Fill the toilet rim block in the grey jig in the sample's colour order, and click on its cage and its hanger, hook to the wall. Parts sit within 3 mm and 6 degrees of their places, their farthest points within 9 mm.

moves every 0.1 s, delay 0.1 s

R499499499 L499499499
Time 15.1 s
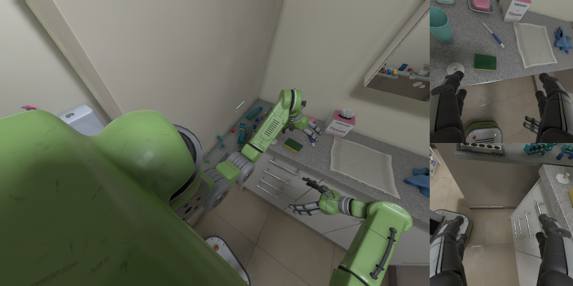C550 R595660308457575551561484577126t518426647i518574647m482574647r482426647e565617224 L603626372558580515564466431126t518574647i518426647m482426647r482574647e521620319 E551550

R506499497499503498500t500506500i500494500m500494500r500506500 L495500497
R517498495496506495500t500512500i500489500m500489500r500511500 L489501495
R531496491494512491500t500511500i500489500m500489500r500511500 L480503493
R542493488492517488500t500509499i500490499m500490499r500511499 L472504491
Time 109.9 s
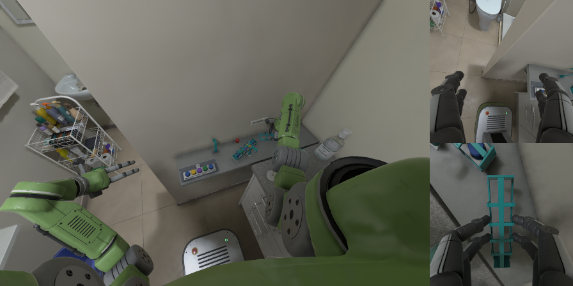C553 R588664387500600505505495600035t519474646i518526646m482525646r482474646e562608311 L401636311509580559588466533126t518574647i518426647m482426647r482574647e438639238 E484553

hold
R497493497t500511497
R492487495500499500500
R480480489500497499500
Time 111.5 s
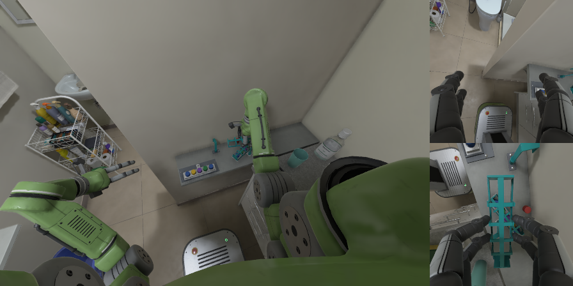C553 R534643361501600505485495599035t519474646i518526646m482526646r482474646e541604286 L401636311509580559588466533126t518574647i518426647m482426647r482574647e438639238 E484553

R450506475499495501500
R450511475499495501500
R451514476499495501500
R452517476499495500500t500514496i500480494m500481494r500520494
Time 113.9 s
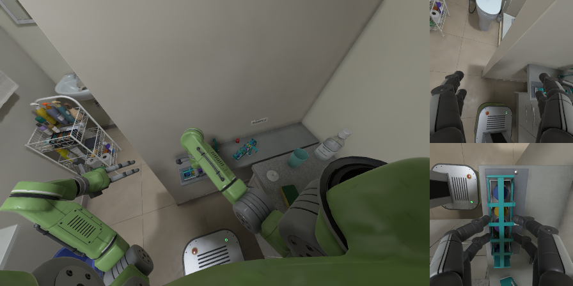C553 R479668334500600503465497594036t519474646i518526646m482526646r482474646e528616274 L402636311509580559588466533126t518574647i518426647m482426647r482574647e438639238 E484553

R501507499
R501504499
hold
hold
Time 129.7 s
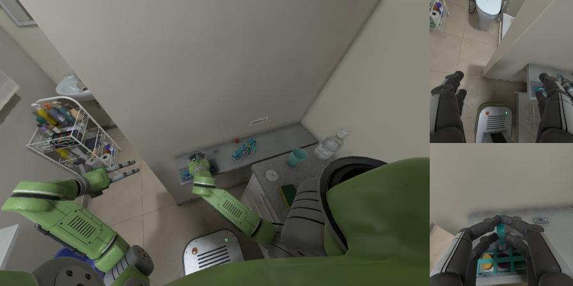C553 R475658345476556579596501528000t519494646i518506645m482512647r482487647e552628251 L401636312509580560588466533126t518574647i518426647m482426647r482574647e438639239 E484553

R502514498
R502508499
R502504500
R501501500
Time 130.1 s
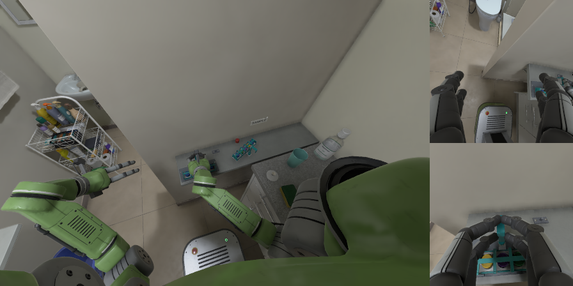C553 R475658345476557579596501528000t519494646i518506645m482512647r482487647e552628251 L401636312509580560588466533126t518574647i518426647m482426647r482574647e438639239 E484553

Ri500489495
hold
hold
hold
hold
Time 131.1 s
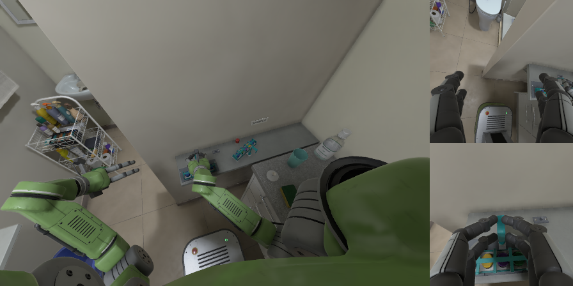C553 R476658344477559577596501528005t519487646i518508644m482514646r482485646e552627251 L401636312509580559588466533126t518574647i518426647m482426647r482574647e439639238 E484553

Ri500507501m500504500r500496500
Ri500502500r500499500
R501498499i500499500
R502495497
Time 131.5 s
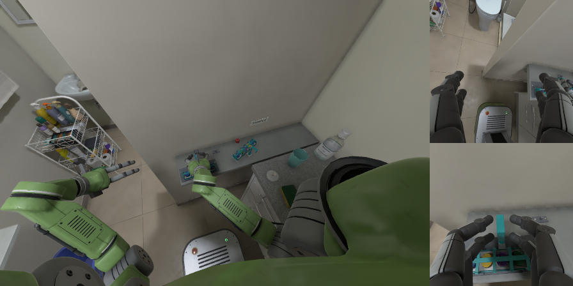C553 R476658344477560577596500528027t519479646i518522647m482521647r482479646e552627250 L401636312509580559588466533126t518574647i518426647m482426647r482574647e438639238 E484553

R502490494i500499500
R504484489
R506478485e508501497 Le500499500
R508474479
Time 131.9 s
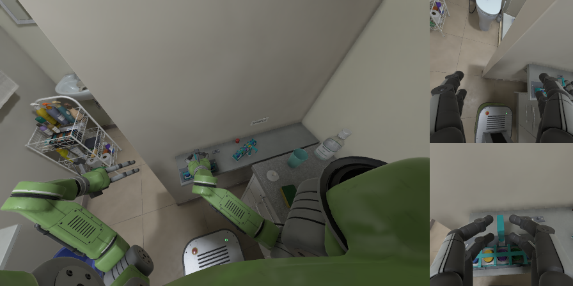C553 R477653341477559577596500528027t519479646i518521647m482521646r482479647e554626250 L401636312509580559588466533126t518574647i518426647m482426647r482574647e439639238 E484553

R509471474
R510470472
R509472473
R507479480
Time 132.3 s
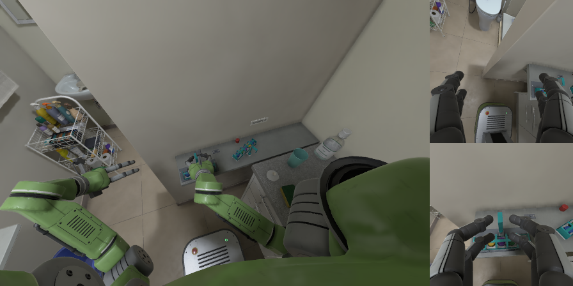C553 R481641331477559577596501528027t519479646i518521647m482521646r482479647e560624248 L401636312509580559588466533126t518574647i518426647m482426647r482574647e439638238 E484553

R505487488
R502494494
R501498497
hold
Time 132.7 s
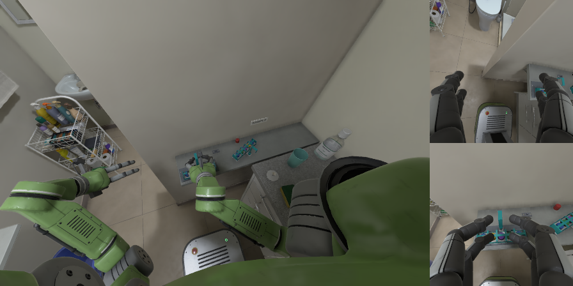C553 R482637327477559577596500528027t519479646i518521647m482521646r482479647e563622248 L401636312509580559588466533126t518574647i518426647m482426647r482574647e439638238 E484553

hold
hold
hold
hold
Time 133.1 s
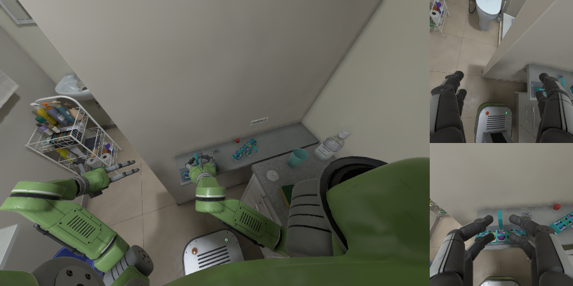C553 R482637327477559577596500528027t519479646i518521647m482521646r482479647e564622248 L401636312509580559588466533126t518574647i518426647m482426647r482574647e439638238 E484553

hold
hold
hold
hold
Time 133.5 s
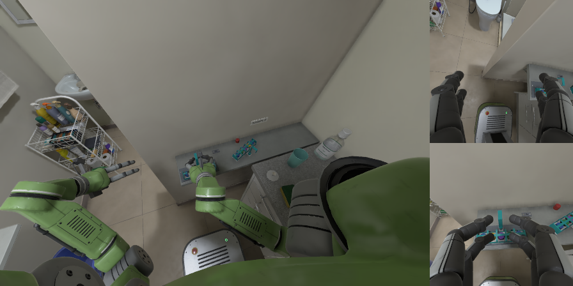C553 R482637327477559577596500528027t519479646i518521647m482521646r482479647e564622248 L401636312509580559588466533126t518574647i518426647m482426647r482574647e439638238 E484553

done
